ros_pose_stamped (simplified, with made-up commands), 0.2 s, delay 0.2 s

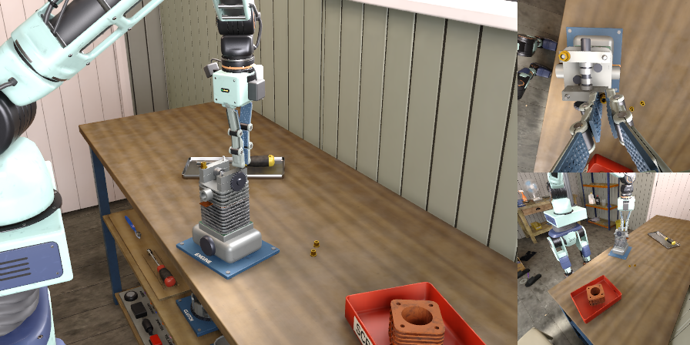R 464 208 227, 0 1 -100, 79 61 1, 9. Base. Camera 97 -823 680, 33 85 -41, 93 -38 -3
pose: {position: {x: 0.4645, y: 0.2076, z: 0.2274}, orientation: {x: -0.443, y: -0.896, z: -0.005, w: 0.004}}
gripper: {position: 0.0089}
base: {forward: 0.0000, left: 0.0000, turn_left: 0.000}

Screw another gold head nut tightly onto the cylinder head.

pose: {position: {x: 0.4649, y: 0.2068, z: 0.2264}, orientation: {x: -0.789, y: -0.615, z: -0.001, w: 0.005}}
gripper: {position: 0.0002}
